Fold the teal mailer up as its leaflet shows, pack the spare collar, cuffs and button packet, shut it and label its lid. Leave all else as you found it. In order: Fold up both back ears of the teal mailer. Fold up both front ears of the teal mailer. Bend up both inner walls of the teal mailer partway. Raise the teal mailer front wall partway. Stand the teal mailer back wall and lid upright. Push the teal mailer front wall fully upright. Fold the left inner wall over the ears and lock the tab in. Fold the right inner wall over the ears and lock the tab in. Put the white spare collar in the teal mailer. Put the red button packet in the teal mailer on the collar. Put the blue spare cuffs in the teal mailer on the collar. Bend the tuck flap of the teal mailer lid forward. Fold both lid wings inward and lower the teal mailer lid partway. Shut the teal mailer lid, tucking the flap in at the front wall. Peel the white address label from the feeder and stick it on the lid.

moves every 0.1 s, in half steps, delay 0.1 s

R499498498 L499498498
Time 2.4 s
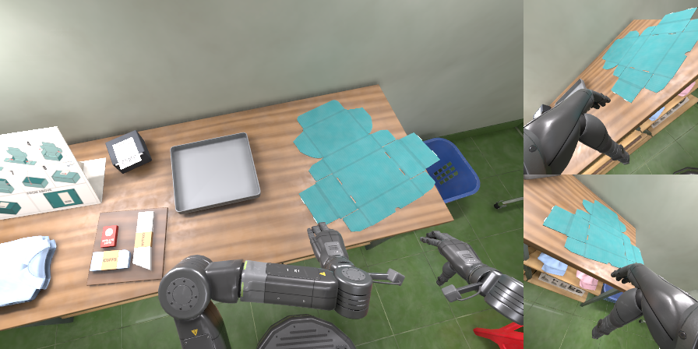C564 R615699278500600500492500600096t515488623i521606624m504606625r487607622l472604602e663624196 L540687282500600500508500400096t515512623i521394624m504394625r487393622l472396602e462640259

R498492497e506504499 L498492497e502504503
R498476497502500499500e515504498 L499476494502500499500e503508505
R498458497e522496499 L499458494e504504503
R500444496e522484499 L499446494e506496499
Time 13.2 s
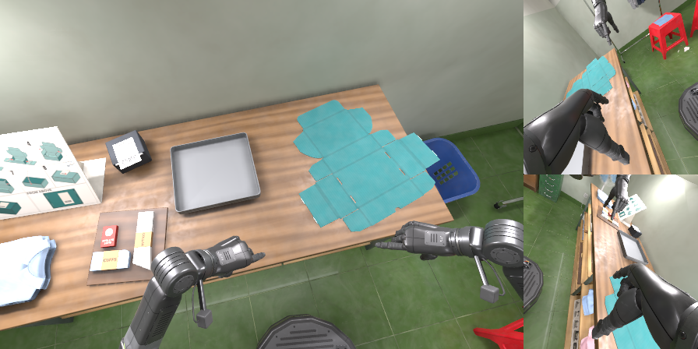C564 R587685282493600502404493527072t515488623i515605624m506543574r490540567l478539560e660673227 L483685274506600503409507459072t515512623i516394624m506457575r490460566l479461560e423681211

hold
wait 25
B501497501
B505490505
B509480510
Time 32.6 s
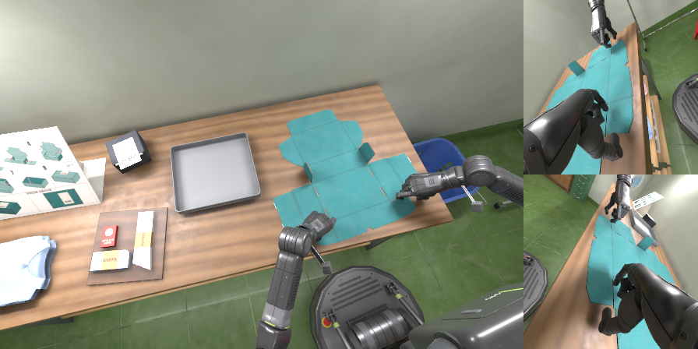C564 R623727333493600500400493500029t516516607i516577607m506544575r491540566l479539560e718690300 L542727304506600505424507436030t516484607i516422608m506457575r490460566l479461559e500694215

R486512496500502500500 L508510507
R485500494 L515502506
R486500496 L516502505
R489500497 L511502503
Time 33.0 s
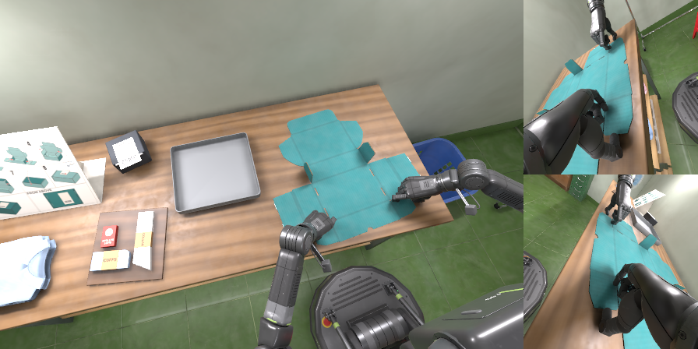C564 R620729332493600501400493501030t515515607i516577607m506544575r491540566l479539560e716693300 L544729305505600505423507437031t515485607i516422608m506457575r490460566l479461559e502696217

R492502498
Rt501503499
Lt502497499
Rt502504499
R492490498 L508492502t502496499
R489470497t502504499 L511470503
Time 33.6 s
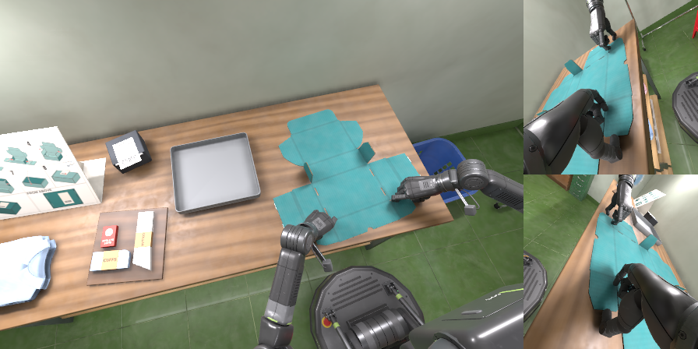C564 R620729332494600501400494501031t515514607i516577607m506544575r491540566l479539560e715693300 L544729305505600505423507437031t515486607i516422608m506457575r490460566l479461559e502696217

R483450494 L517450506
R476442490t503505497 L527444508t503495498
R467446486 L535446510t503494497
R459454484t503506497 L544454512
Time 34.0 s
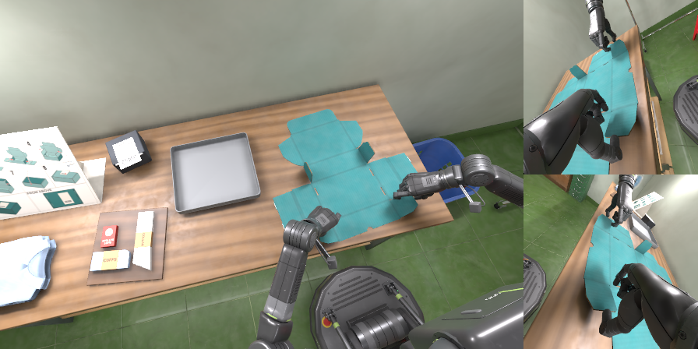C564 R617718331494600501400494501030t515515607i516577607m506544575r491540566l479539560e713691304 L547718307505600505423507437031t515486608i516422608m506457575r490460566l479461559e501694222

R479470491498502505500 L525470507503500494500t503494497
R521492504499502514500t503503498 L482492492509500488500
R553520516500502521500 L448522481512500484500
R555544517500500521500t499498501 L447544479513498486500t500502501
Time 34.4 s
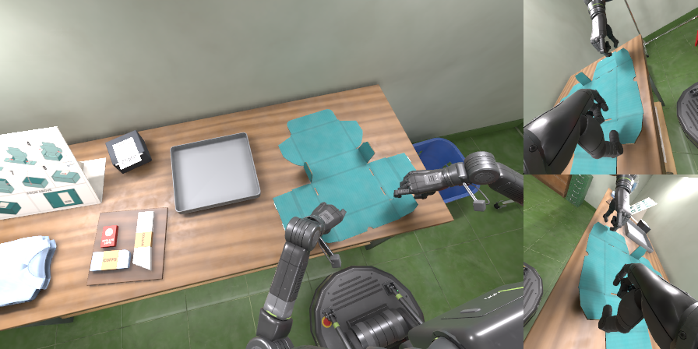C564 R619716332486599500401486501025t518520605i516577607m506544575r491540566l479539560e717690302 L545716306511599509423514438025t518479605i516422608m506457575r490460566l479461559e499693218

R535558510500500516500t498496501 L469558485509500488500t499504502
R511556503 L491556496t498504502
R486538496t499498501 L513538507
R466518489 L532518512
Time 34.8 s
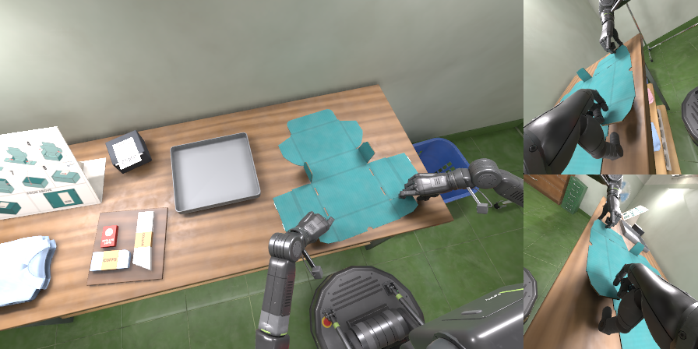C564 R622726333479598500402479501028t516517607i516577607m506544575r491540566l479539560e721691295 L542726305516598513424521438029t516483607i516422608m506457575r490460566l479461559e502696211

R460494486 L539494512
R463472484 L539472508
R469458485 L533458506
R472452486 L532452507
